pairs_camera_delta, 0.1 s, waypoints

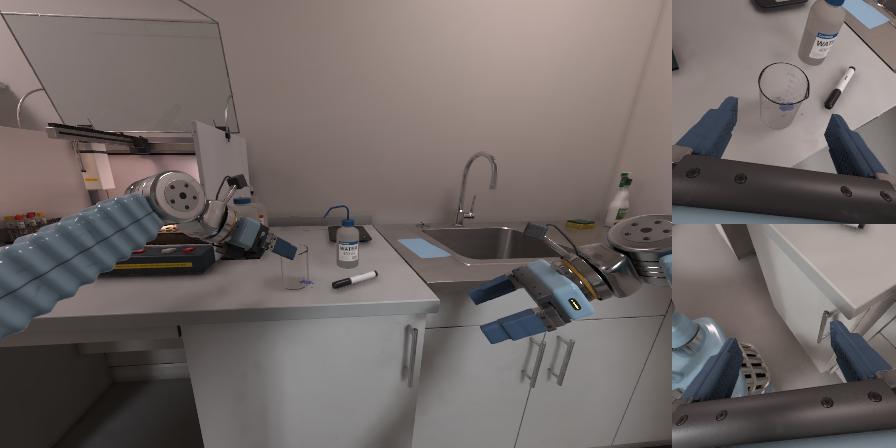R 258 153 389, -73 53 42, 34 -25 91, 94. L -139 52 492, 42 38 82, 86 13 -50, 94. Camera 1203, 0 -97 -25

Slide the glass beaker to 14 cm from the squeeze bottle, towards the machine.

R: position x=-1 y=+0 z=+0 rotation rx=+0.1 ry=+0.0 rz=+0.0 | L: position x=+9 y=+15 z=+24 rotation rx=-0.1 ry=+0.6 rz=+0.5
